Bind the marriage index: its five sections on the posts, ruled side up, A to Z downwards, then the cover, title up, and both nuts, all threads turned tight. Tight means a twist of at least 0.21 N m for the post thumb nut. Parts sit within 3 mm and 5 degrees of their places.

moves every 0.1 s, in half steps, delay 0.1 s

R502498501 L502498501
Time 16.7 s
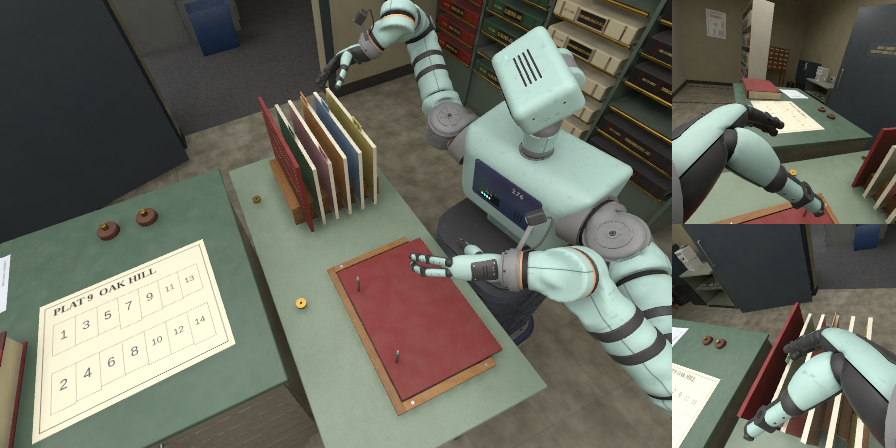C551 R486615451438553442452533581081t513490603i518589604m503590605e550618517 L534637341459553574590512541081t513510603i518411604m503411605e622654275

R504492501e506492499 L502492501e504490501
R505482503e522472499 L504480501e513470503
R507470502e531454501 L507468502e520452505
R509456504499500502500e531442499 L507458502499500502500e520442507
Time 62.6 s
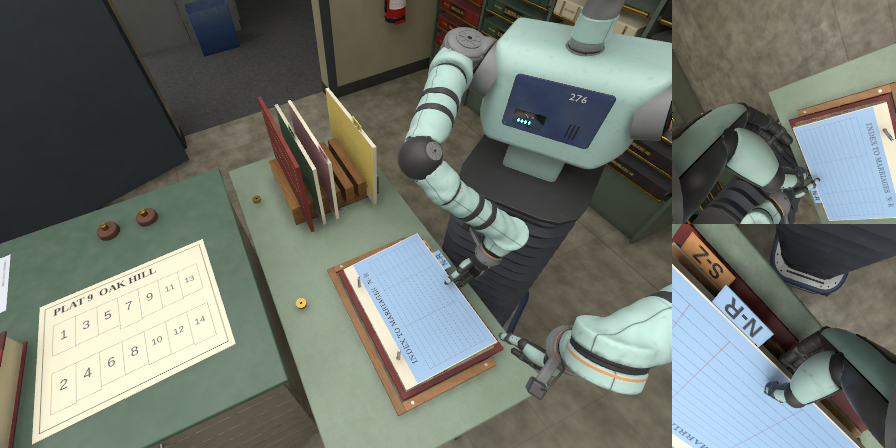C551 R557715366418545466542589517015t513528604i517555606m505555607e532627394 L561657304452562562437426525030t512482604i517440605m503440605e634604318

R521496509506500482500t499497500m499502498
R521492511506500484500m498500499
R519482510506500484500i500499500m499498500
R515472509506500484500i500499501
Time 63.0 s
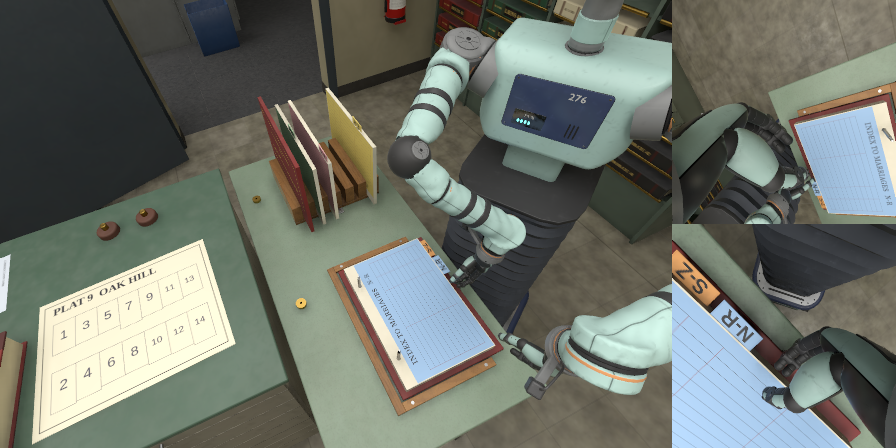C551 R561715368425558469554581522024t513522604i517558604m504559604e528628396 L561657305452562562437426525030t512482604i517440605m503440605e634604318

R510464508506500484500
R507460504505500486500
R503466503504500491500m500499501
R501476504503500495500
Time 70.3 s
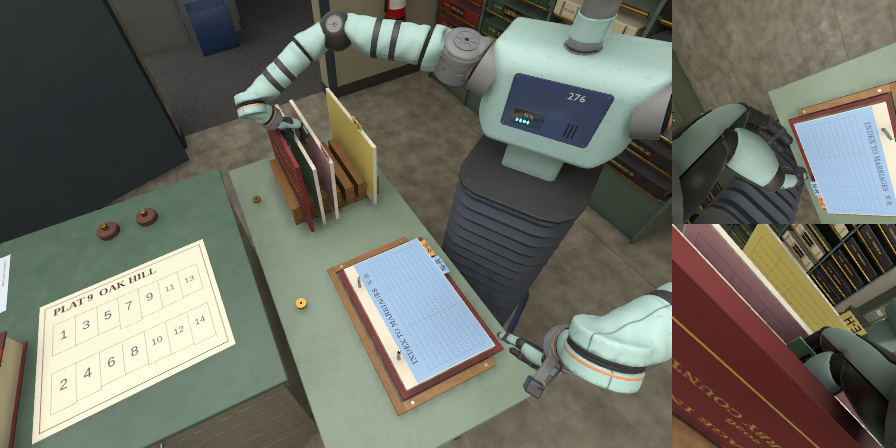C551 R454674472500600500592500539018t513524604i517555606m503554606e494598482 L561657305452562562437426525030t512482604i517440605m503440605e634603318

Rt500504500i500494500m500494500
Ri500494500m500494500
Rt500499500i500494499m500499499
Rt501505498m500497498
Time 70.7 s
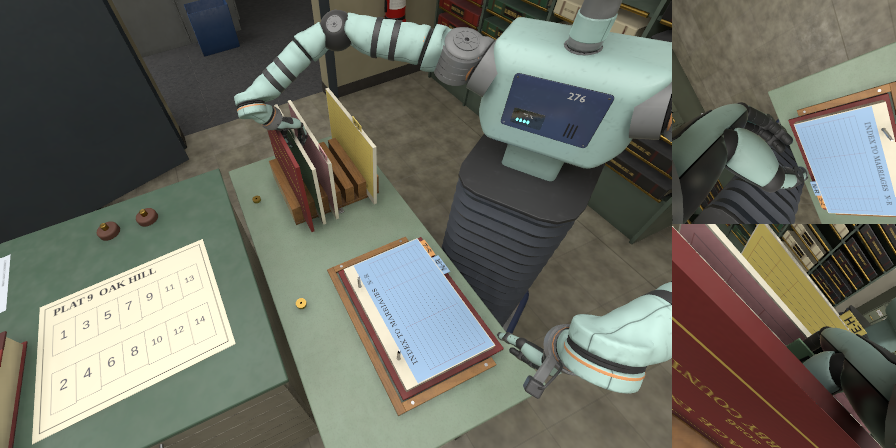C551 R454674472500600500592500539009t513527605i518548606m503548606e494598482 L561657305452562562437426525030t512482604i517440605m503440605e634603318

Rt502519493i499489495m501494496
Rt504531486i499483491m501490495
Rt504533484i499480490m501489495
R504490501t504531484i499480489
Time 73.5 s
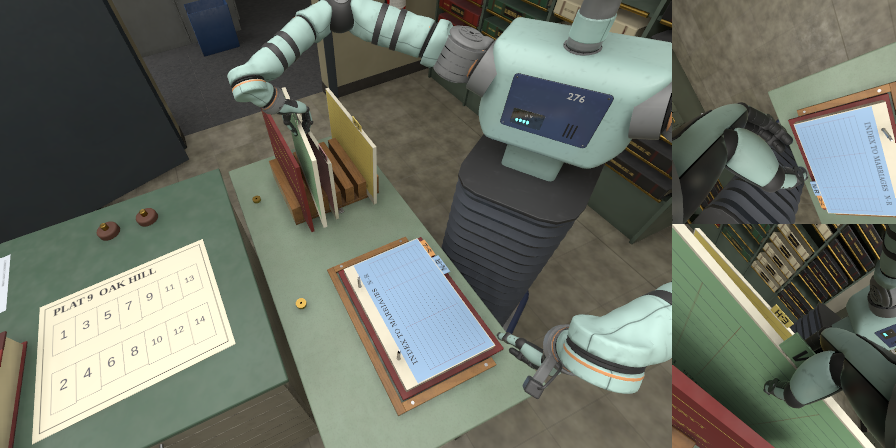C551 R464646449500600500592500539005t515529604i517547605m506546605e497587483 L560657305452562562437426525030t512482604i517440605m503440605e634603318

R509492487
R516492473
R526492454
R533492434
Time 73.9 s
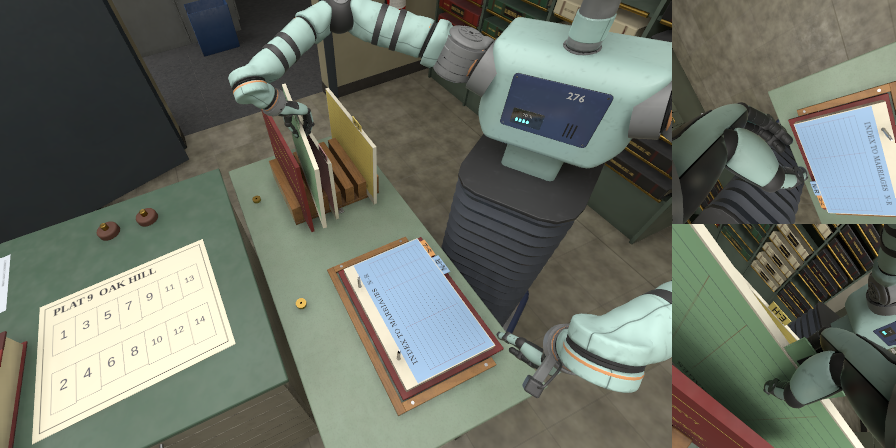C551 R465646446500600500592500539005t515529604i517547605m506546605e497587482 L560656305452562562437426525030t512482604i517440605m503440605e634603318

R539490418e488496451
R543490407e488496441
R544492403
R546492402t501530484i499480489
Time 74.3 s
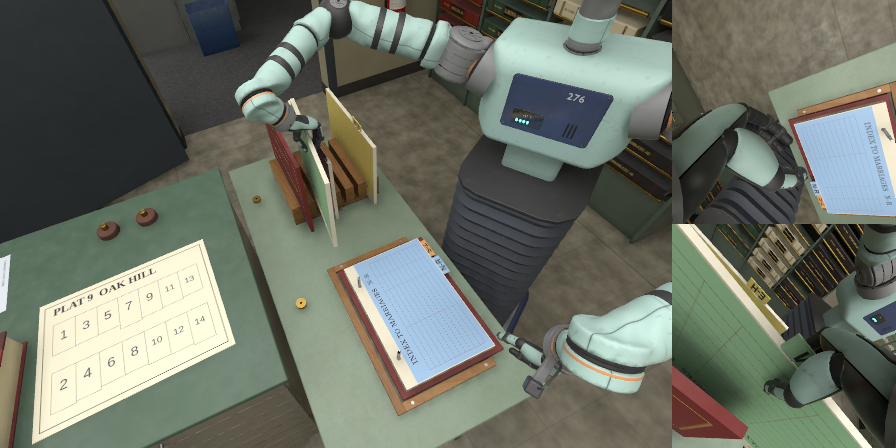C551 R472646428500600500592500539005t515529604i517547605m506546605e495587473 L560657305452562562437426525030t512482604i517440605m503440605e634603318

R546492404
R544490405
R546490402
R546492402
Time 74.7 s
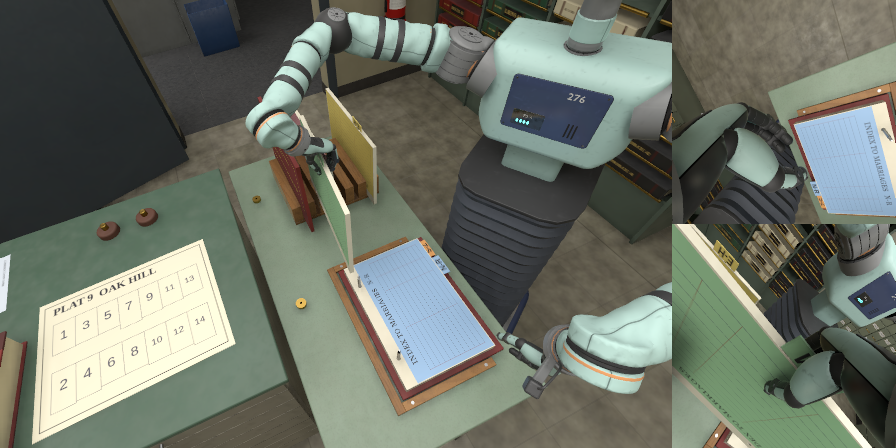C551 R481646406500600500592500539005t515529604i518546605m506546605e493588458 L560657305452562562437426525030t512482604i517440605m503440605e634603318

R546494404497500505500i498481490
R549494407494500510500
R550498411492502516500
R551502413489502523500
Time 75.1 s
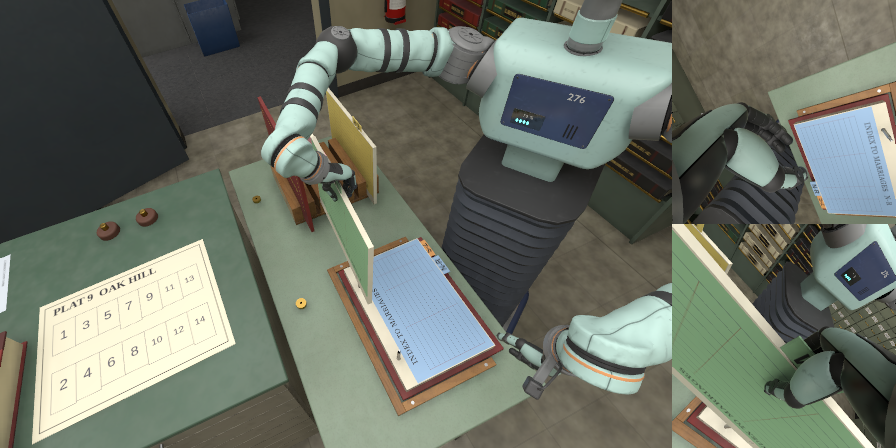C551 R491646385497600499592503539005t514529604i518546605m506546605e495591441 L560657305452562562437426525030t512482604i517440605m503440605e634603318

R554506417486500528500
R554508419485500532500
R552508419484500535500
R551510422483500533500
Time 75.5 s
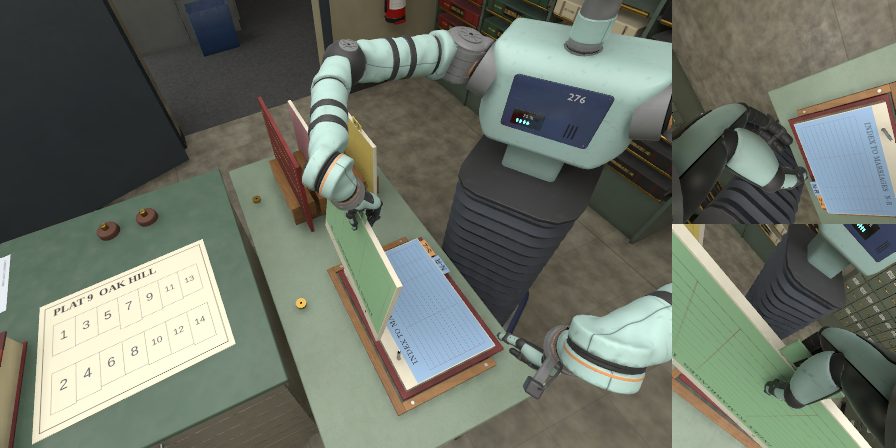C551 R501649365477597491589525538005t514529604i518546605m506546605e498592429 L561657305452562562437426525030t512482604i517440605m503440605e634603318

R545516433486500528500
R536524448489502523500
R525536467492500516500
R517546485494500510500
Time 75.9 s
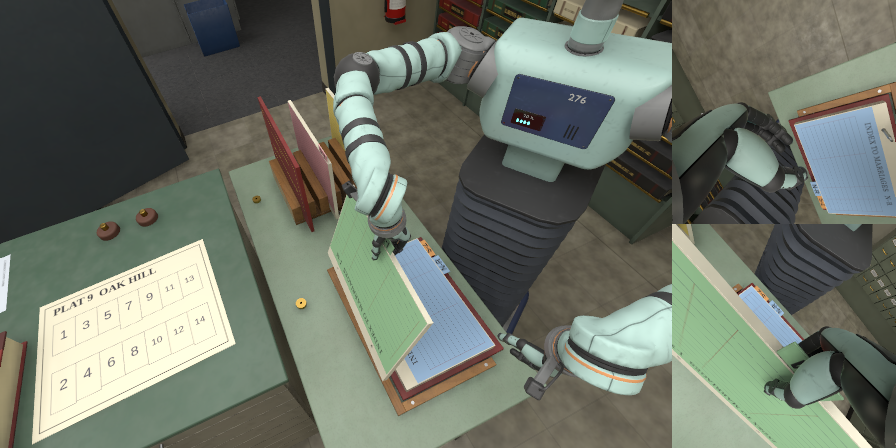C551 R510655349457589483582546534005t514529604i518546605m506546605e504594418 L561657304452562562437426525030t512482604i517440605m503440605e634603318

R516548500494500508500
R519546510496500507500
R528538514494500510500
R535532516493500514500e501508496
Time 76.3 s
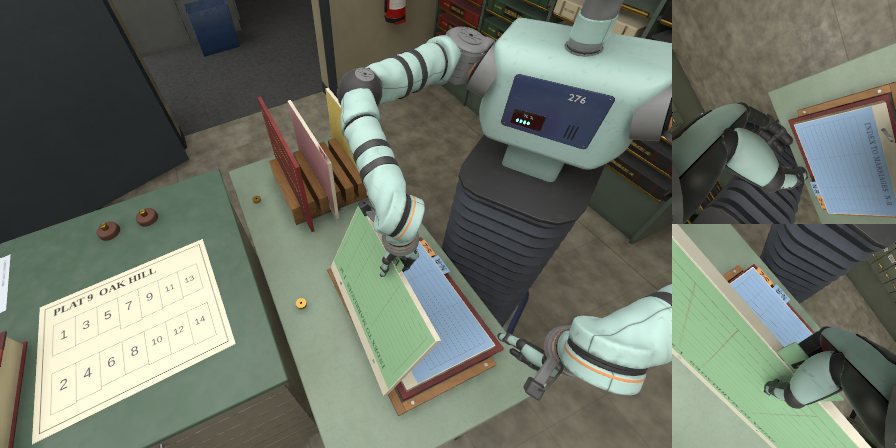C551 R514666348452586481579551533005t514529604i518546605m506546605e505600415 L561657304452562562437426525030t512482604i517440605m503440605e634603318

R542526519494500516500e503504495
R546524519494500516500e504506493
R544524520493500520500e509502487
R542526519490500525500
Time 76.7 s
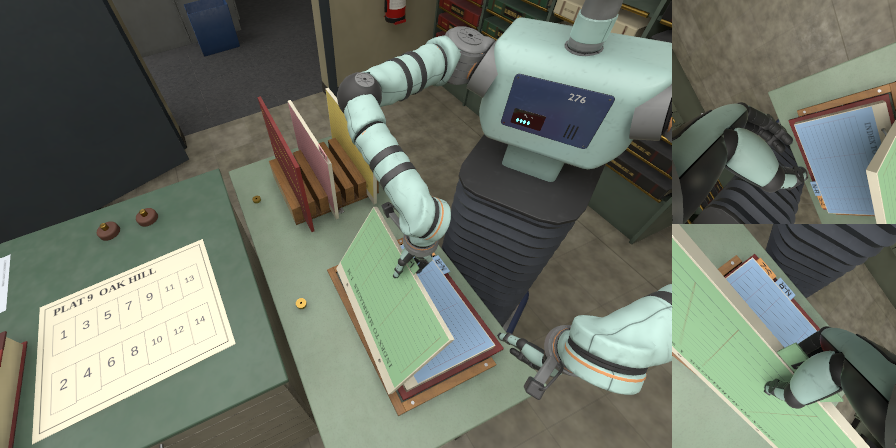C551 R522674351443579477573561530005t514529604i518546605m506546605e505602415 L561656304452562562437426525030t512482604i517440605m503440605e634603318

R540528519488500528500
R540530519487500532500t503530484i498482491m498486492
R542530519486500534500
R542532519486500534500m499487493
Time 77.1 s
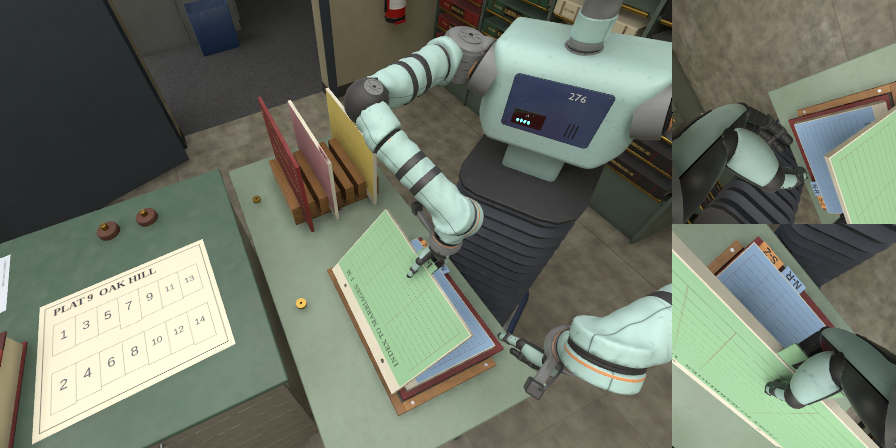C551 R530681354428563471558578524005t513529604i518546605m505547605e509603410 L561657305452562562437426525030t512482604i517440605m503440605e634603318

R542532519486500534500m501491496
R539530517486500534500
R535528516487500532500
R531524515488500528500
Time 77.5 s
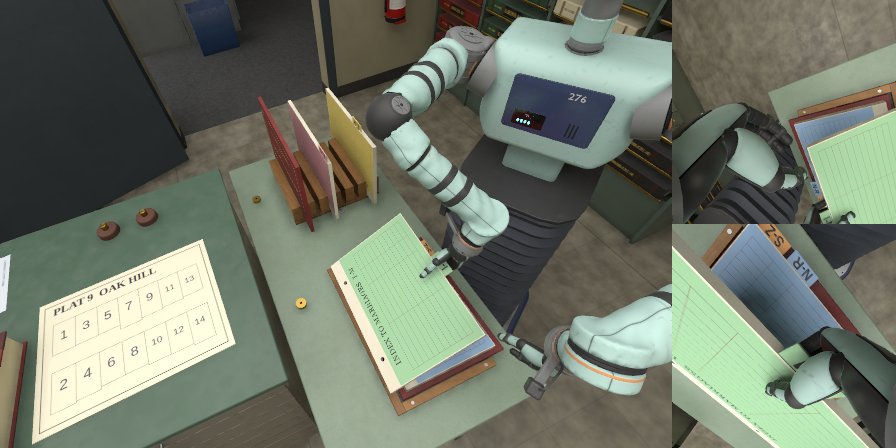C551 R537689357415539465536592515005t513529604i518546605m503547606e520606399 L561657304452562562437426525030t512482604i517440605m503440605e634603318

R523516511492500518500e548514470
R515508509495500512500e538504478
R506502507498500507500
hold
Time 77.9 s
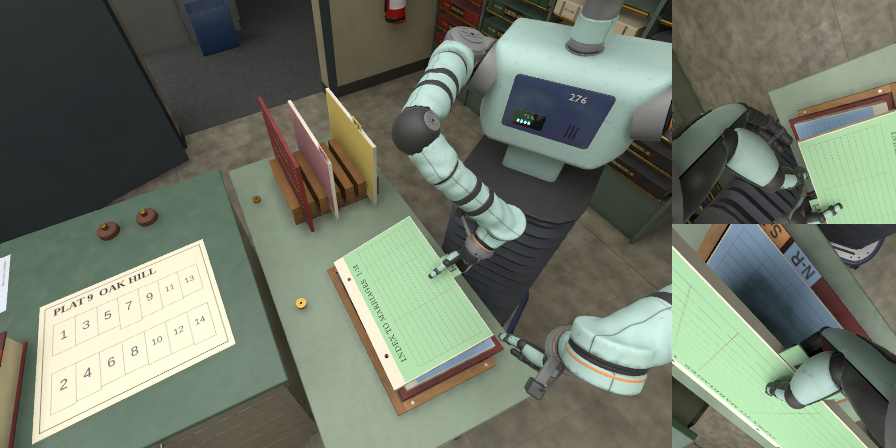C551 R542693359410523462521597508005t513529604i518546605m502547606e531609393 L561657304452562562437426525030t512482604i517440605m503440605e634603318

hold
hold
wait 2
R498496507
R496496507
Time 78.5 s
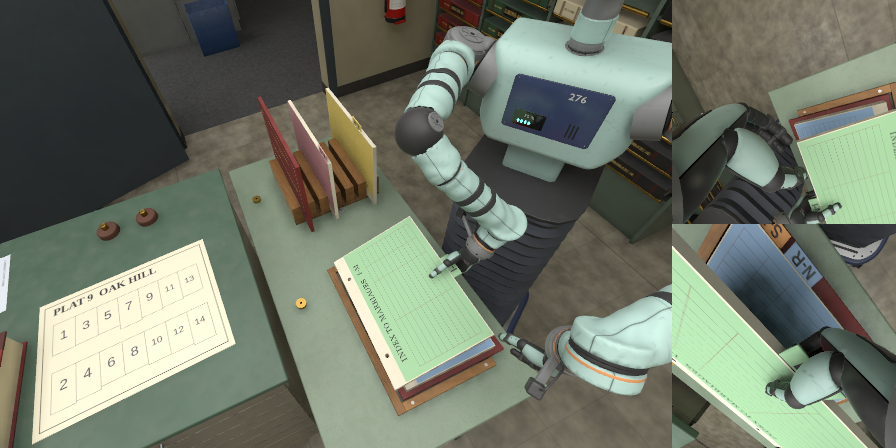C551 R542693359410522462521597508005t513529604i518546605m502547606e531609392 L561657304452562562437426525030t512482604i517440605m503440605e634603318

hold
hold
R503496505
R506494507
R512492507
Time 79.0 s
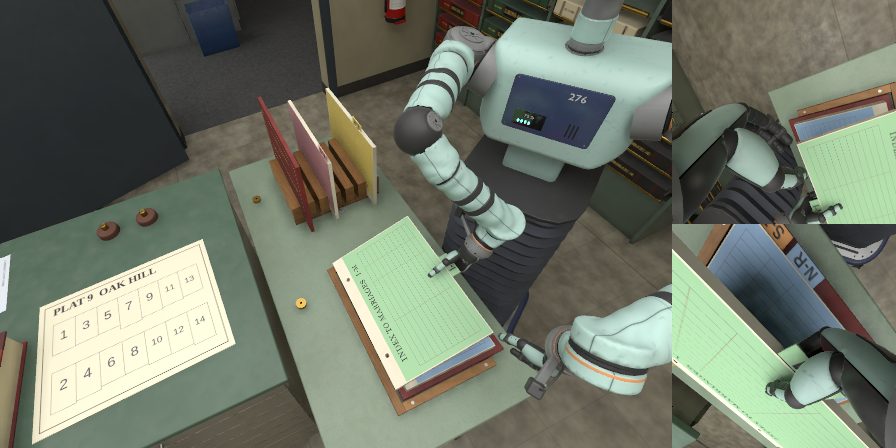C551 R542693360410522462521597508005t513529604i518546605m502547606e531609392 L561657304452562562437426525030t512482604i517440605m503440605e634603318

R516492506498498500500
R516490508
R517490510
R518490508
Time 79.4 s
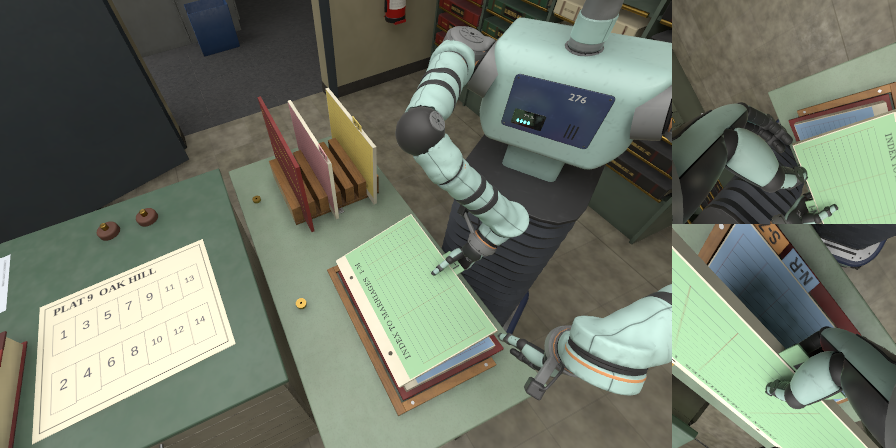C551 R544692361411522461521597508005t513529604i518546605m502547606e532608392 L561657304452562562437426525030t512482604i517440605m503440605e634603318

R516490508
R512492507
R510492506
hold
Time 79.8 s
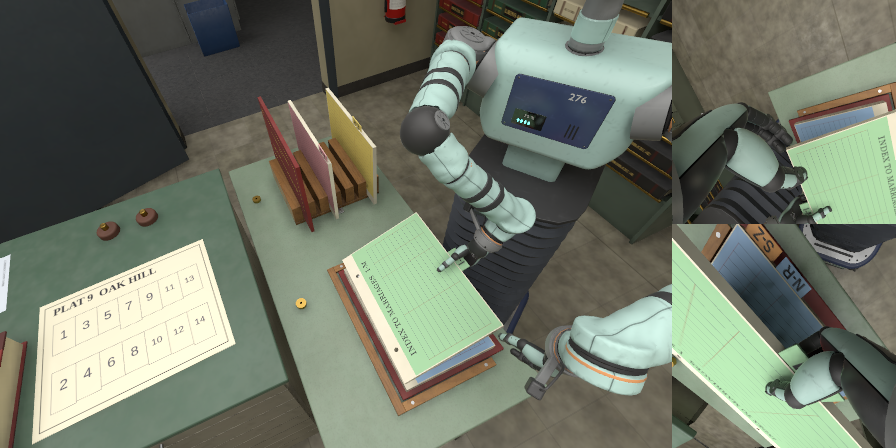C551 R547692362411522461521597508005t513529604i518547605m502547606e534608391 L561657304452562562437426525030t512482604i517440605m503440605e634603318

Ri498480490m502489494
hold
hold
R505500505499500504500m500487494
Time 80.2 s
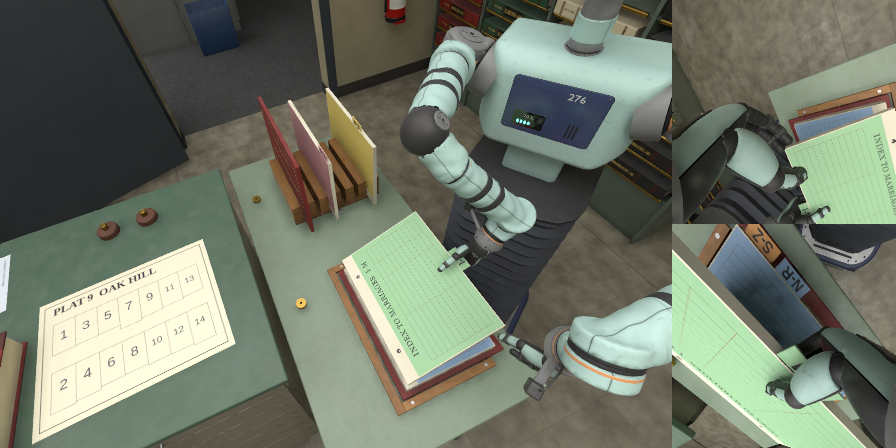C551 R548691362411523461521597508006t513529604i518547605m504548605e534608391 L561657304452562562437426525030t512482604i517440605m503440605e634603318

R508508506498500507500
R510518506496502509500
R512526507495502512500
R512534507495502514500
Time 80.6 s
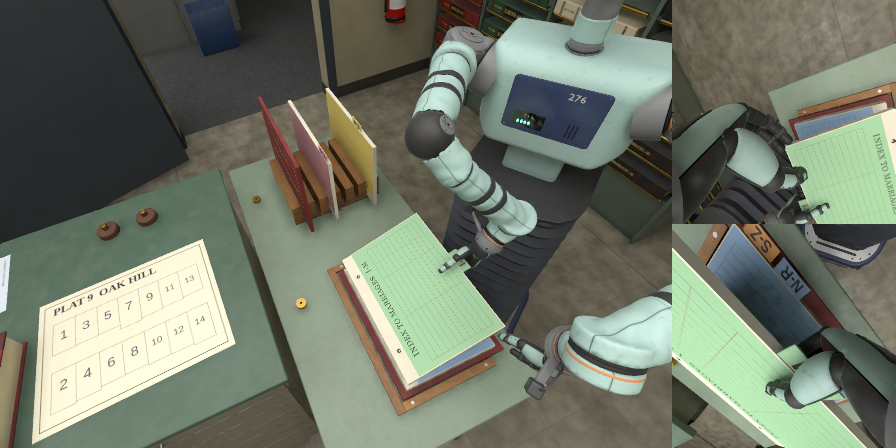C551 R548694362410519462518598507005t513529604i518547605m504547605e537610390 L561657304452562562437426525030t512482604i517440605m503440605e634603318

R510538506497502511500
R508540506
R503540505500500498500t503523490i499485493m500491496
R503534505502500491500t501508498i500495498m500497499
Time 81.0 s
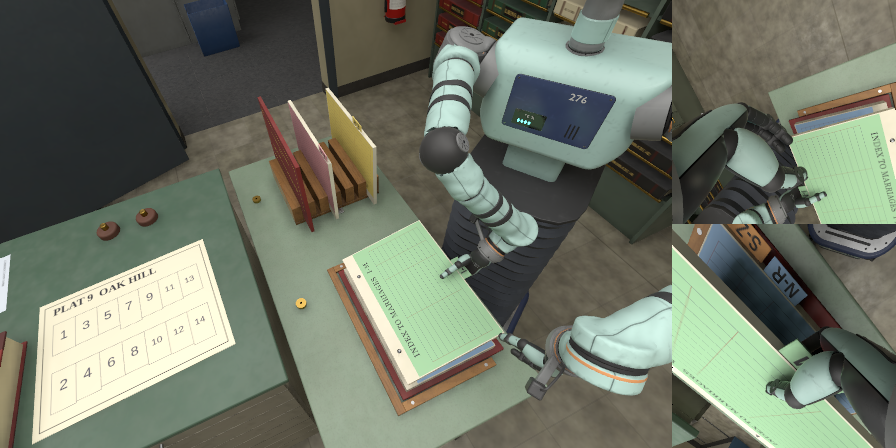C551 R550703363408512462511599505005t513530604i518547605m504547606e544619388 L561657304452562562437426525030t512482604i517440605m503440605e634603318

R506524507505500486500t500499500i499500500m500500499
R515514509506498482500t500498500i499501500m500500499
R519508512509498477500t500498500i499501500m500500499
R519502510510500475500t500497500i500500499m500500499
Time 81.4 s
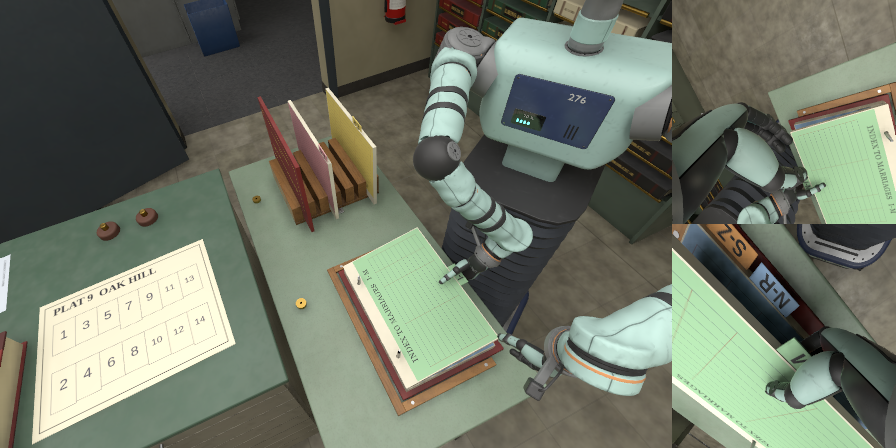C551 R552710364410522463520598508009t513529604i518550606m504551606e541624390 L561657304452562562437426525030t512482604i517440605m503440605e634603318

R519500510510500475500t500494500i500504499m501504499
R517500510510500475500i500505498m500506498
R516502508508500475500t500496501i500505499m500505498
R517502510507500478500i500502499
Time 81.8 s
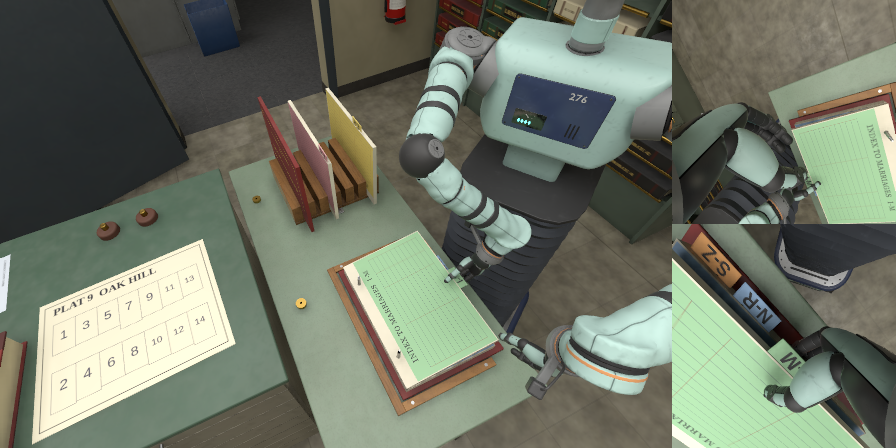C551 R556712366416542465538591516020t513524604i518557606m504557606e533625393 L561657304452562562437426525030t512482604i517440605m503440605e634603318

R519500512508500482500
R521496511508500484500i499498499
R521492509506500484500i499496499m500497499
R519480510506500484500m500496499
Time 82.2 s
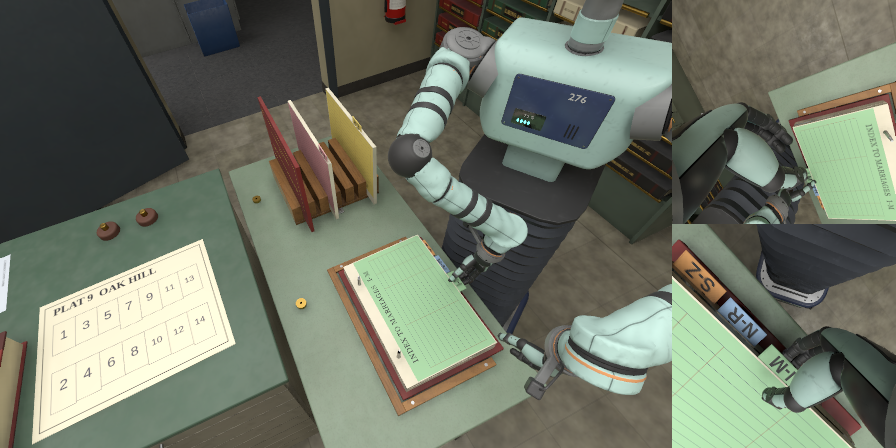C551 R560713367423556468552583522026t512522605i518560605m504560605e528627396 L561657304452562562437426525030t512482604i517440605m503440605e634603318

R515468509506500484500i500495500m500496499
R512462507504500484500m500496499
R508460506505500486500m500497500
R503466505504500491500i500500501m500500501
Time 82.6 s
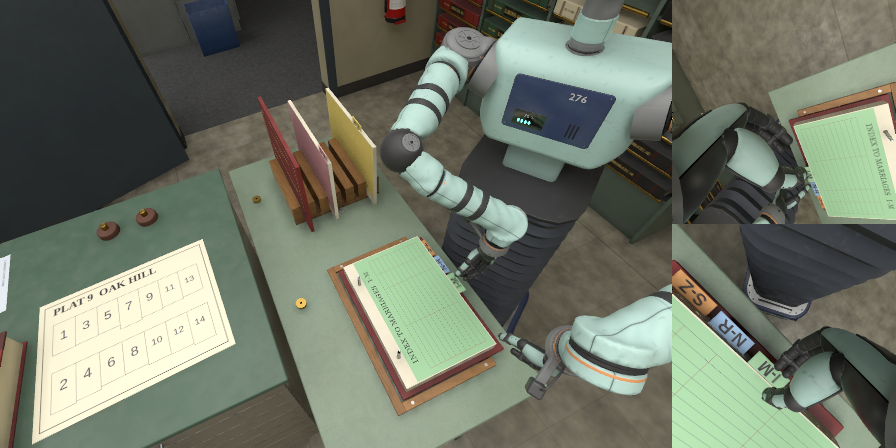C551 R564708369431566471561575525022t512522605i517556605m504557604e524624398 L561657304452562562437426525030t512482604i517440605m503440605e634603318

R501476504503500495500
R500488502501500498500
hold
hold
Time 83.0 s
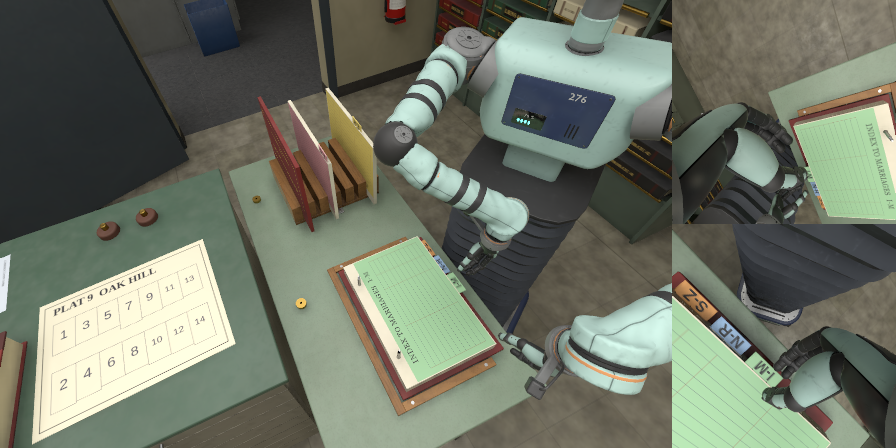C551 R565703369435570472565571527022t512522605i517556606m504557605e521622400 L561657304452562562437426525030t512482604i517440605m503440605e634603318

R492490510501500498500
R482480519
R471468532501500496500
R460458545504500493500
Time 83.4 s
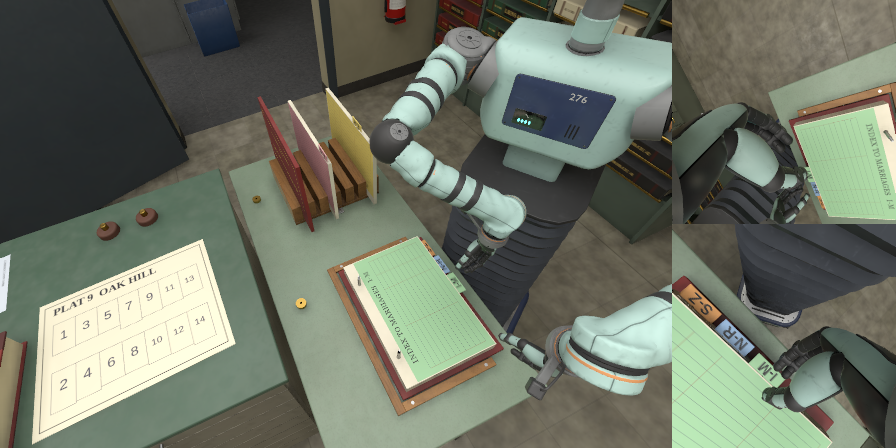C551 R563701371435571473566570527022t512522605i517556606m504557605e518620401 L561657304452562562437426525030t512482604i517440605m503440605e634603318

R448446554506500490500e435454561
R439438561503500489500e434446576
R435436563505502488500
R438438565506502490500
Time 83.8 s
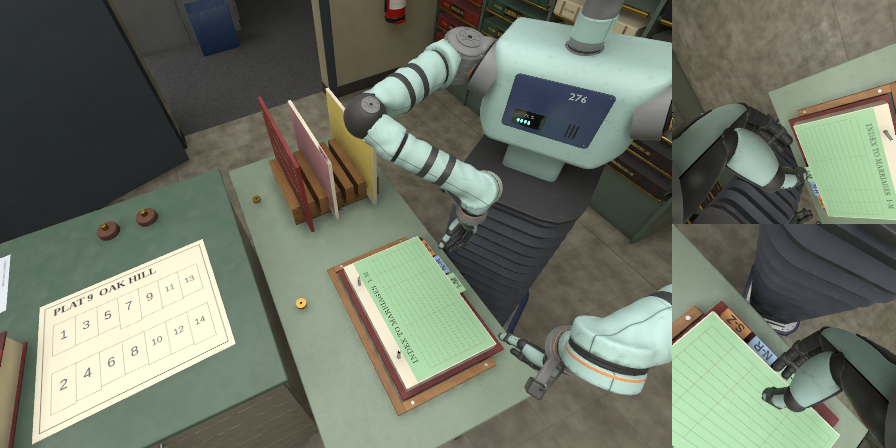C551 R552690382441577474571564529022t512522605i517556606m504557605e505611415 L561657304452562562437426525030t512482604i517440605m503440605e634603318

R437436563506500490500
R437436563507500488500
R437436563507500488500
R437436563506500490500
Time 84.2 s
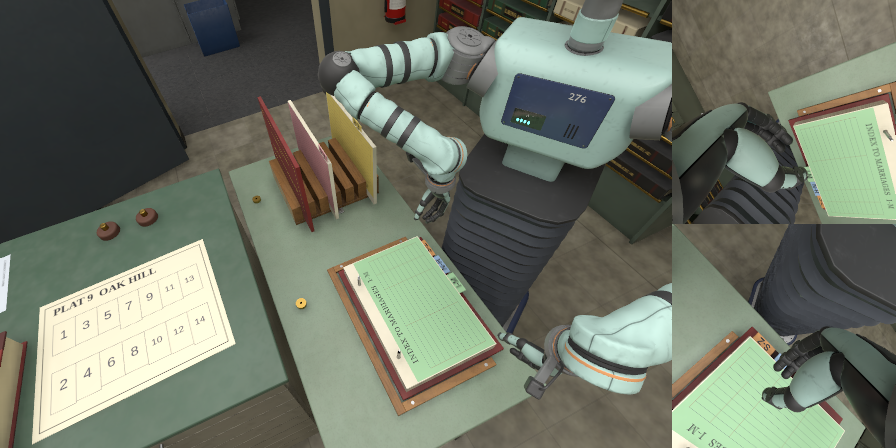C551 R538677396448583477576556532022t512522605i517556606m504557605e493599439 L561657305452562562437426525030t512482604i517440605m503440605e634603318

R437436563506500490500
R437436563508500490500
R439436562508500490500
R439438562506502490500
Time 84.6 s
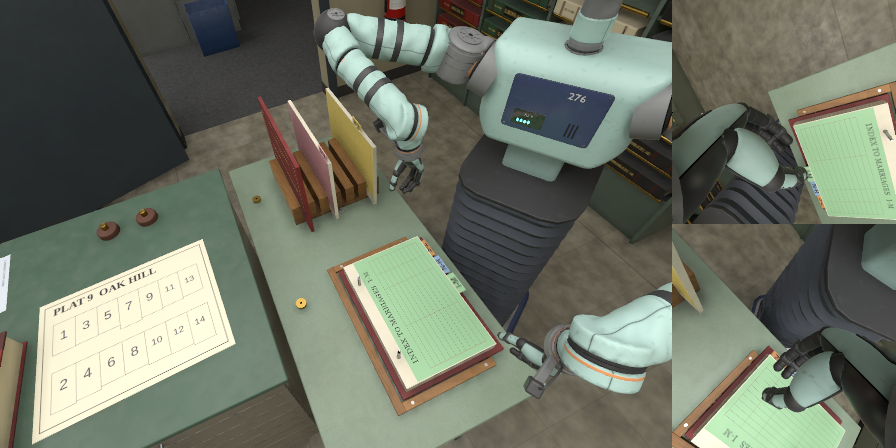C551 R524663410456588480581548534022t512522605i517556606m504557605e493590468 L561656305452562562437426525030t512482604i517440605m503440605e634603318

R442440564506502490500
R445444569508500490500
R453456578508500490500
R462468586506500490500
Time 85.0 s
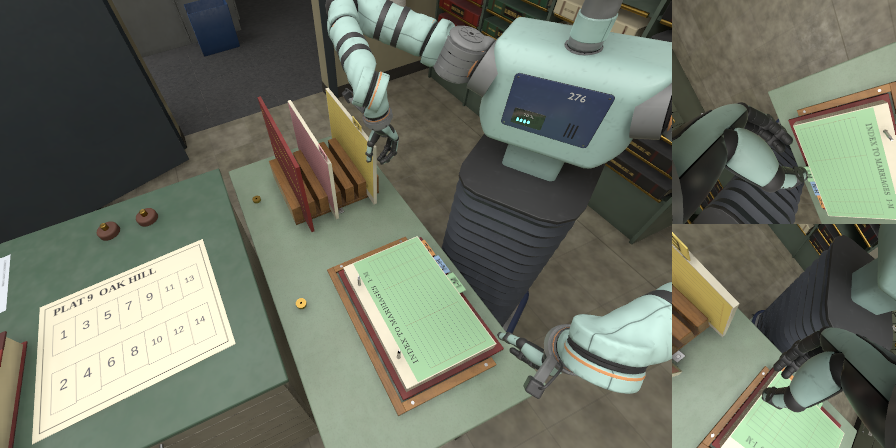C551 R511650425464592484584540536022t512522605i517556606m504557605e501586491 L561656305452562562437426525030t512482604i517440605m503440605e634603318

R470480594506500490500
R477488600506500490500
R482492603506500490500e558516566
R483496605508500490500
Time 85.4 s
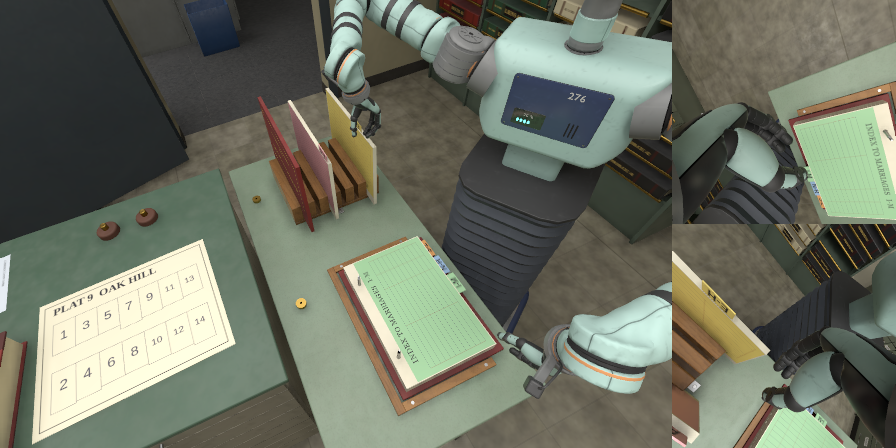C551 R503646445471595486587532537022t512522605i517556606m504557605e513588509 L561657305452562562437426525030t512482604i517440605m503440605e634603318

R483496605508500490500
R483496605508500490500
R484496601506500492500
R486494594507500494500
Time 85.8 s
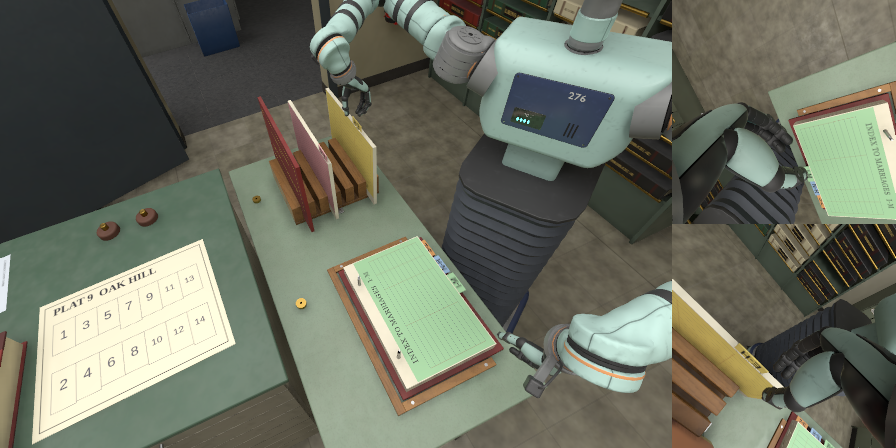C551 R499646469480597490590523538022t512522605i517556606m504557605e527589521 L561656305452562562437426525030t512482604i517440605m503440605e633603318

R489496581505500495500
R492496566503500497500
R495496545504500499500e516494504
R498496527e507500502
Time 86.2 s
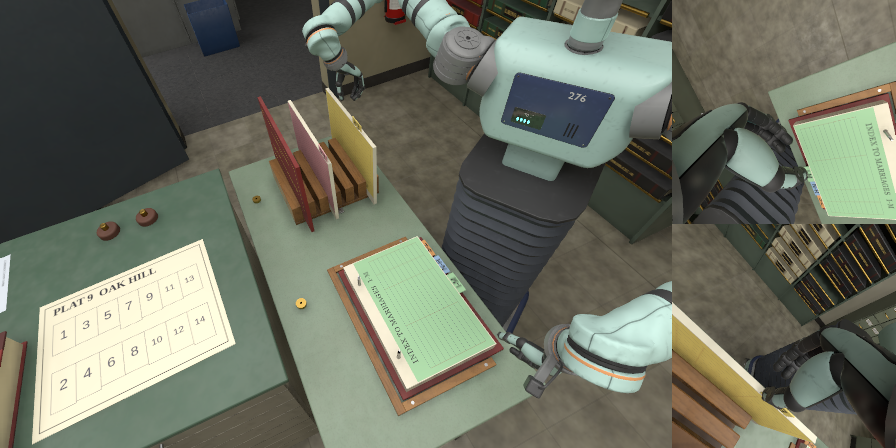C551 R496646487484598492591518538022t512522605i517556606m504557605e536585525 L561656305452562562437426525030t512482604i517440605m503440605e633603318

R499496513
hold
hold
R504498501
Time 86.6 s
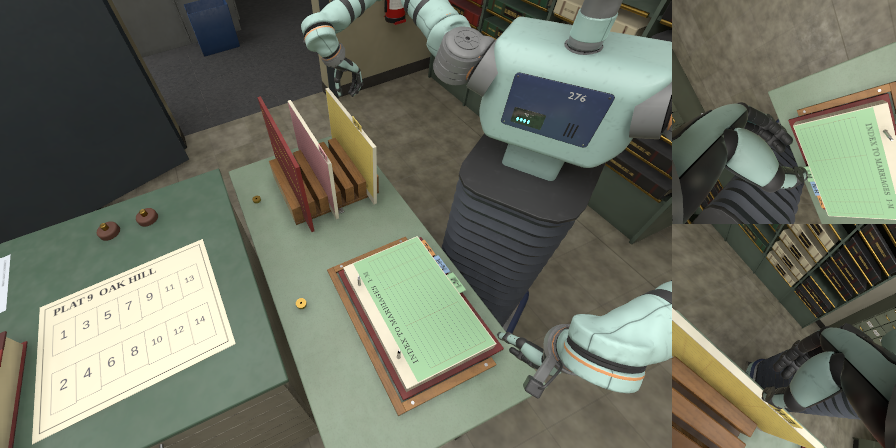C551 R495646490484598493591518539022t512522605i517556606m504557605e538584525 L561657305452562562437426525030t512482604i517440605m503440605e633603318

hold
R502506501501500498500
R502518500503500495500
R501532498504500491500
R501546498505500486500
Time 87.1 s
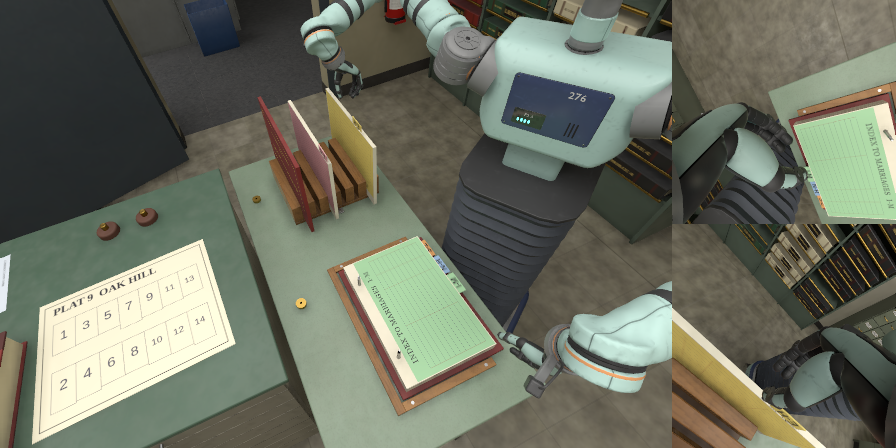C551 R496648490486599494591515539022t512522605i517556606m504557605e536585525 L561656305452562562437426525030t512482604i517440605m503440605e633603318

R500558500507500486500
R502564500505500486500e456516480
R504562499504500491500e460518481
R504554501503500495500e467514483
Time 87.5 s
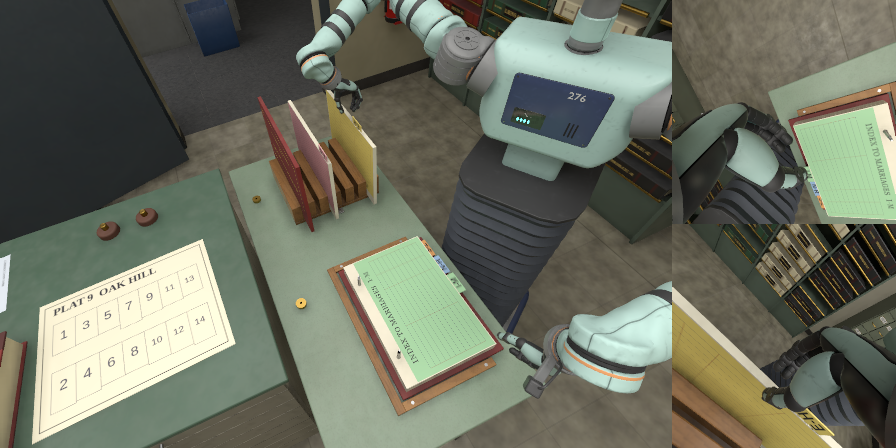C551 R495661490497600498592503539022t512522605i517556606m504557605e527587520 L561657305452562562437426525030t512482604i517440605m503440605e633603318

R504544501
R506534500500500500500
R504522501
R502512501
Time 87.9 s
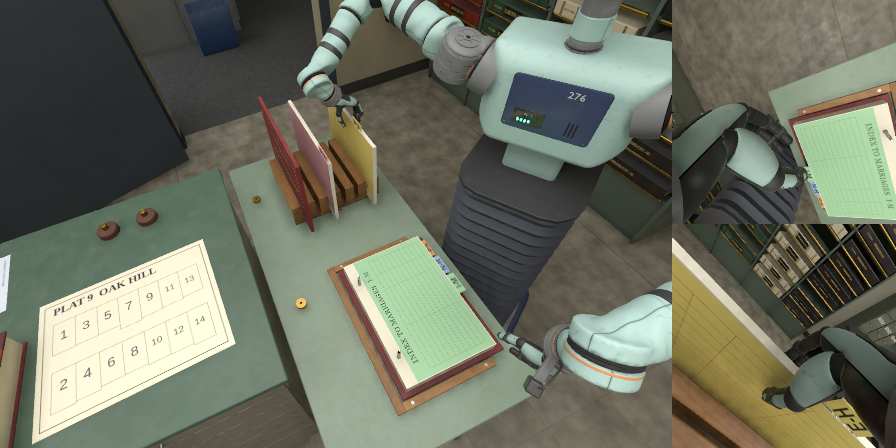C551 R496673490500600500592500539022t512522605i517556606m504557605e521589517 L561656305452562562437426525030t512482604i517440605m503440605e633603318

hold
hold
Rt500503500i500496500m500497500
Rt500506500i500493500m500495500
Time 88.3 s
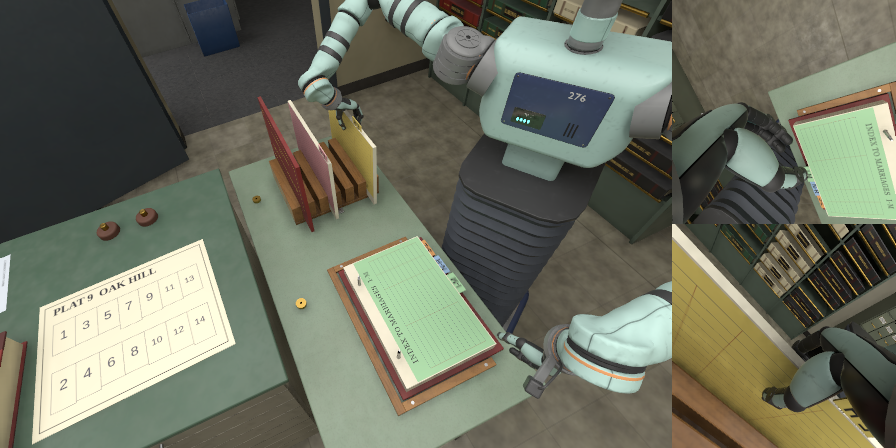C551 R496675490500600500592500539022t512522605i517556606m504557605e520589517 L561657305452562562437426525030t512482604i517440605m503440605e633603318

Rm500495500
Rt500506500i500493500m500495500
Rt500505500i500493500m500495500
Ri500495500m500495500
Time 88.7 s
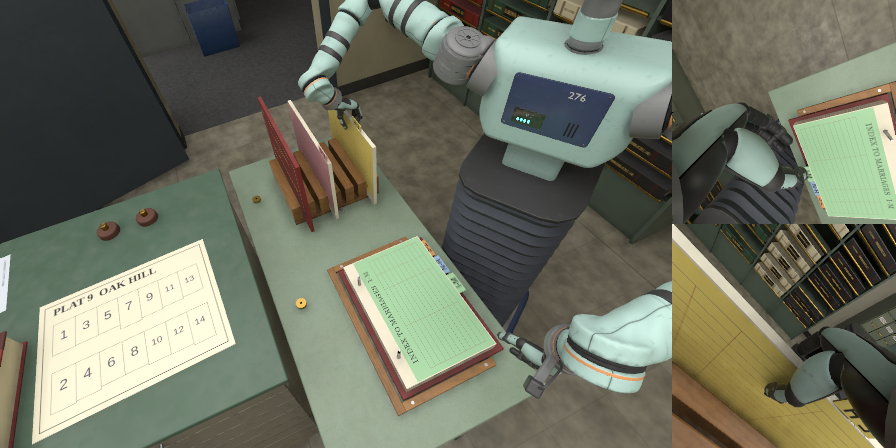C551 R496675490500600500592500539010t513528605i517549606m504551605e520589517 L561656305452562562437426525030t512482604i517440605m503440605e633603318

Rt500500499i500498499m500495500
Rt501509497i500491497m500498499
Rt502522492i499484494m500495497
Rt504533484i498478489m500492495
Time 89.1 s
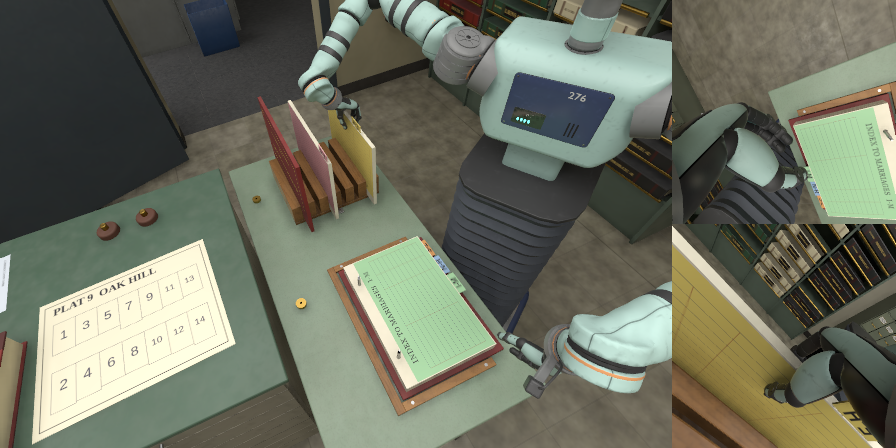C551 R496675490500600500592500539007t513527605i518547606m504548606e520589517 L561657305452562562437426525030t512482604i517440605m503440605e633603318

Rt505535481i497476487m500490494
R504492501t505534482i497475487m501490495
R504484499
R504468499
R506452499
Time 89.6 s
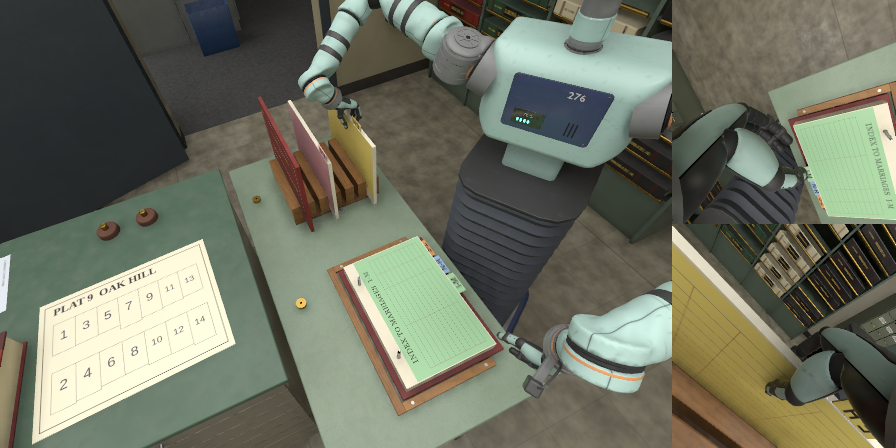C551 R496674490500600500592500539005t513529605i519547606m504547605e520589517 L560657305452562562437426525030t512482604i517440605m503440605e633603318

R507436494
R508420490
R512418483e519494510
R516426471
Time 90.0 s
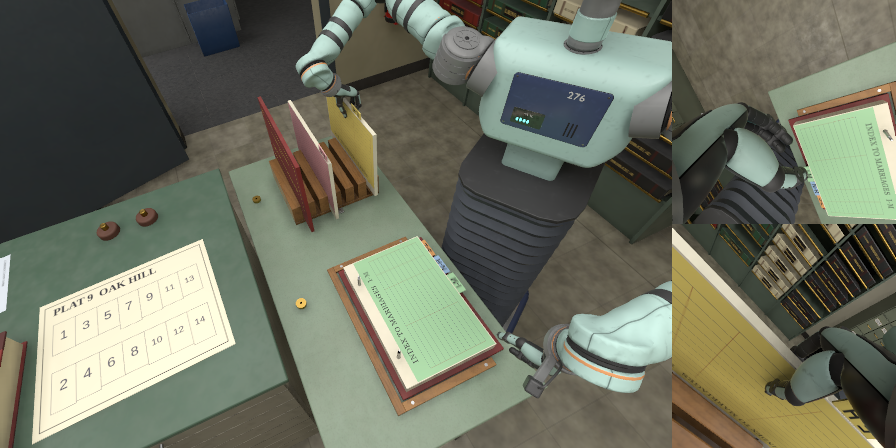C551 R496661489500600500592500539005t513529605i518547606m504547605e526586520 L561656305452562562437426525030t512482604i517440605m503440605e634603318

R521440453
R530456437
R532470430
R531480433
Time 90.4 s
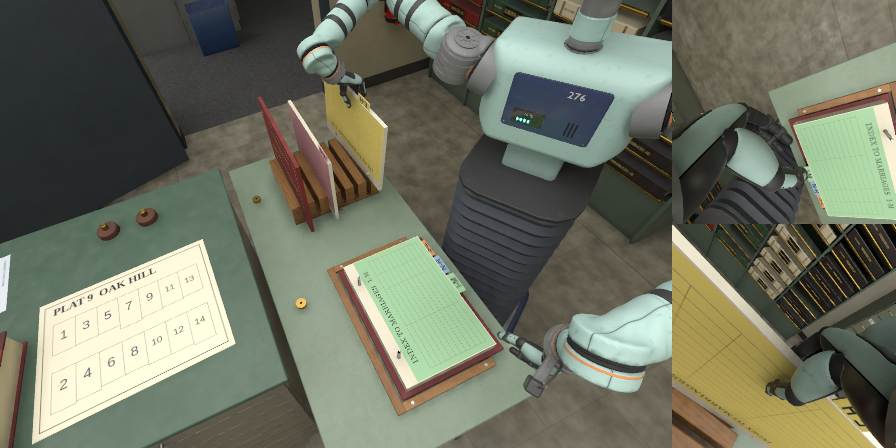C551 R501649479500600500592500539005t512529605i519546606m504548606e526586520 L561656305452562562437426525030t512482604i517440605m503440605e633603318

R524486449
R517490469
R511494485
hold
